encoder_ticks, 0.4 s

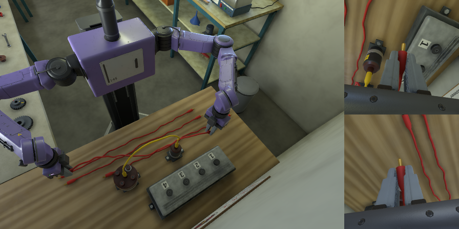R joints 65 97 117 124 66 98 102, 400 -391 182, 11 9 -99, -96 26 -9, 14. L joints 95 52 91 95 64 102 113, 553 216 211, 9 -15 -99, 98 21 5, 14. Torso joints 757. Base. Camera 775 -194 988, -42 33 -85, 53 85 7
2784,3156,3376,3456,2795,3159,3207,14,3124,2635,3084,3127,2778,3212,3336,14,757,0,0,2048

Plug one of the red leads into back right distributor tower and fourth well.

2811,3112,3344,3374,2993,3012,3249,0,2987,2530,3220,2962,2894,3028,3371,0,758,0,0,2048
